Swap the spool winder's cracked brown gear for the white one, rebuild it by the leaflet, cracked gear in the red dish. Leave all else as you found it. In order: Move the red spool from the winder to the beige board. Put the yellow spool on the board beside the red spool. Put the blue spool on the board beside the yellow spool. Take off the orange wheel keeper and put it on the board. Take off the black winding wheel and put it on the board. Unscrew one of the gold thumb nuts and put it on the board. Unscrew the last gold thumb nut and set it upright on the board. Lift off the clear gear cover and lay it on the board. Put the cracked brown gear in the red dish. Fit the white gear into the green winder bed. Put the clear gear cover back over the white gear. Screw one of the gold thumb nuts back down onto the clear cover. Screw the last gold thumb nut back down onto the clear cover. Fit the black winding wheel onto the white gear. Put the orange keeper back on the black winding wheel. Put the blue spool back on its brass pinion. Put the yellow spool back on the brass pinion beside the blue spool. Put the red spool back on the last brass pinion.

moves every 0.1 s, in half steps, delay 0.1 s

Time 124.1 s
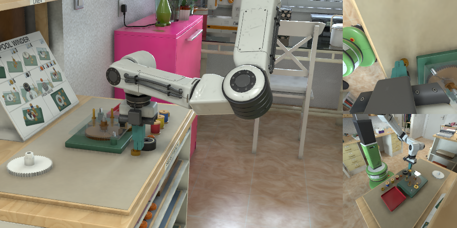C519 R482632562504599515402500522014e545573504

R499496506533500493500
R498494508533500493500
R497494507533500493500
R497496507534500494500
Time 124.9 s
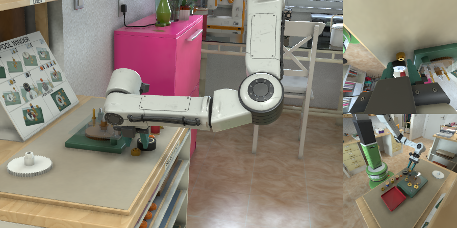C519 R480630565513578561402500521039e553579509

R499496506533500493500
R499496506533500493500
R498496504533500493500
R498496504533500493500
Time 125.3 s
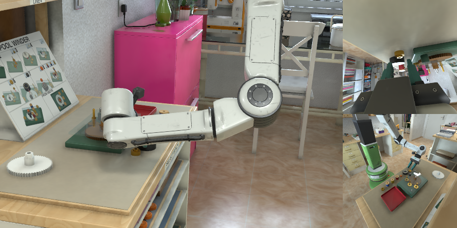C519 R480629566517560578402500521039e552582513

R498496504527500494500
R498498504521500496500e488504508
R498498501512500497500
hold
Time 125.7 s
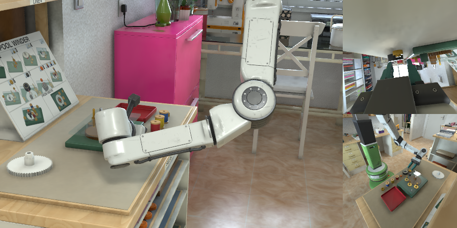C519 R480629566519548586402500521039e549584516

hold
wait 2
R501514502
R501526502
R501528502
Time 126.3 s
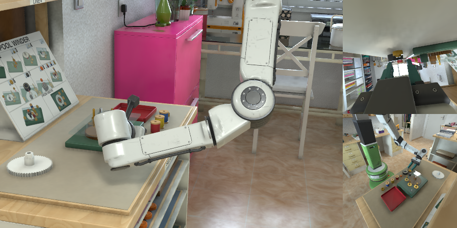C519 R480631566519548586402500521039e549584516

R501522502
R500514500
R500506500
hold
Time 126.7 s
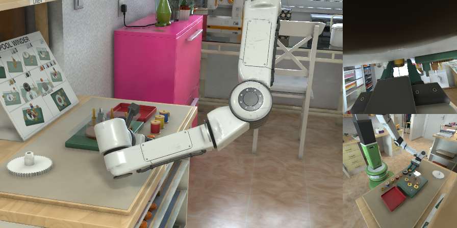C519 R480635567519548586402500521039e548585517

hold
R500500500500500500461
hold
hold
hold
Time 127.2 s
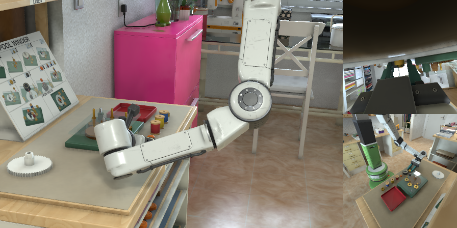C519 R480635567519548586402500521026e548585517

hold
hold
hold
hold
R501486497494500502500
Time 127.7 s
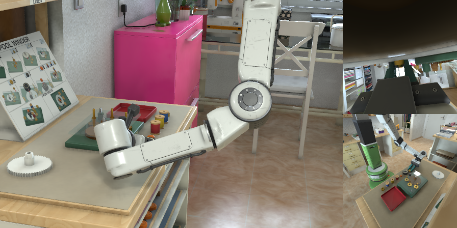C519 R480635567519549585402500521025e548585517

R501474497488500503500
R501478494477500505500
R500492493471500507500
R499498491467500507500
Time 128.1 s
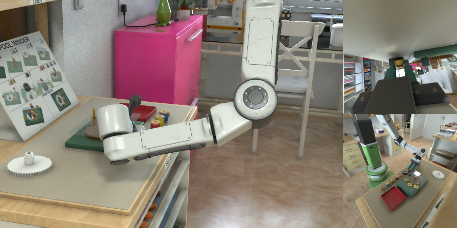C519 R480632565516564575402500521025e551582514

R498500489465500508500
R500502488462500508500
R500502488464500507500e498476471
R500502488465500508500
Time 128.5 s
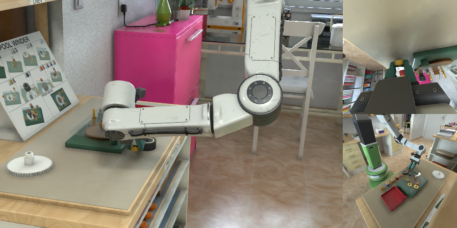C519 R479632563513581558402500521025e552578508

R500502488465500508500
R501502490464500507500
R500502488464500507500
R500502488464502507500
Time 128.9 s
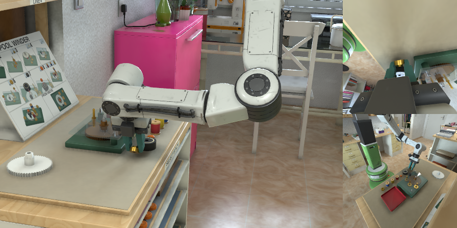C519 R479633560507595531402500521025e549574504

R500502486464502507500
R499502487465500508500
R499500487465500508500
R500498488464500507500
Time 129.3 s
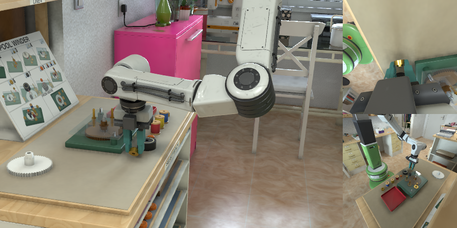C519 R479633558502600508402500522025e544571502

R500500488464500507500
R499500487462500508500e456490502
R499498487462500508500e453490504
R500498488465500508500e454494511
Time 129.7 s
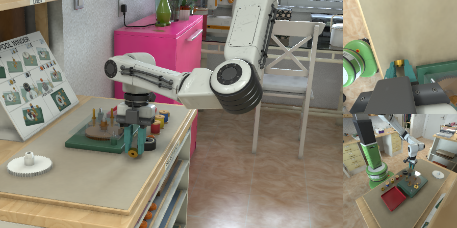C519 R479633555495597478402500521025e535569503

R500502488467500507500
R500504488471500507500
R500508493477500505500
R501506497487500501500
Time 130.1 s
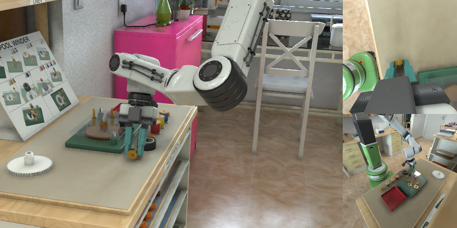C519 R479634553491592461402500521025e528570505

R500502500496500500500
hold
hold
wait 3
R502500499
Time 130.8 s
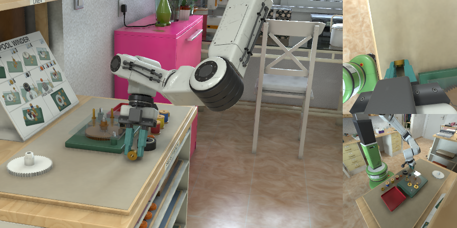C519 R479635553491591459402500521025e527570506

hold
hold
hold
R500506500
R500510500
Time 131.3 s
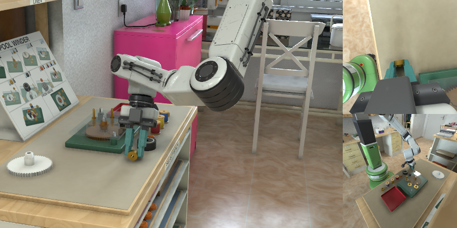C519 R479635553491591459402500521025e527570506

R500510500
R500506500500500500514
hold
hold
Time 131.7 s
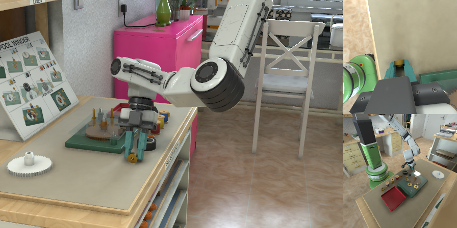C519 R479637552491591459402500521025e527570506

hold
hold
hold
hold
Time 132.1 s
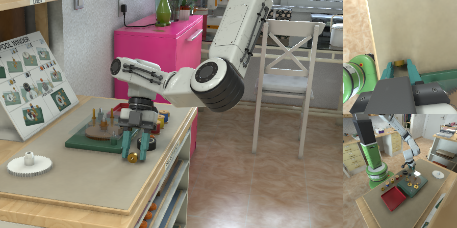C519 R479637553491591459402500521039e527570506

hold
R500482500
R500464500504500500500
R500468500515500497500
R500482500524500494500
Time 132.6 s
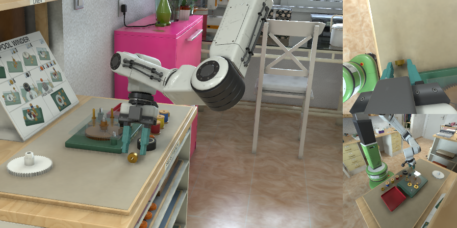C519 R479632553491593464402499522039e529569504

R502494499531500492500e536490479
R500498500533500493500
R500500500533500493500
R501500502535500492500
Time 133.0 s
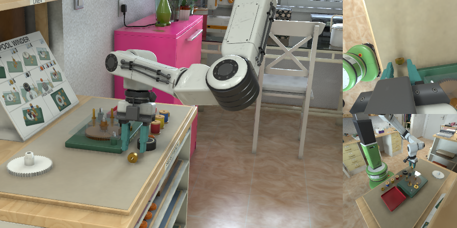C519 R479631553497599486402500522039e537568500

R500500500535500492500
R500500500534500494500
R500500500534500494500
R500500500533500493500
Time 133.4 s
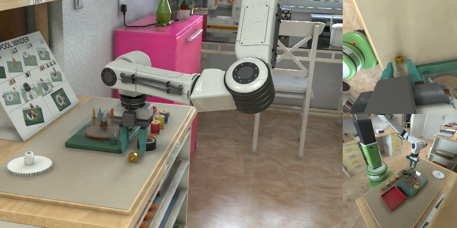C519 R479631553503599512402500522039e546569500

R500500500533500493500
R501498502533500493500
R500498500533498493500
R499498498533498493500e514510507
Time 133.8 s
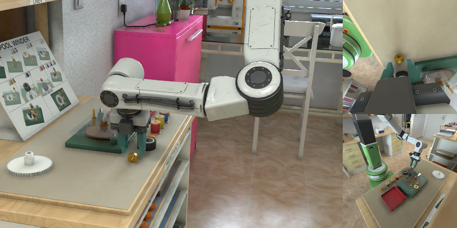C519 R479631553508593536402500521039e551571501

R500496500536500493500
R500496500536500493500
R500496500533500493500
R500496500533500493500
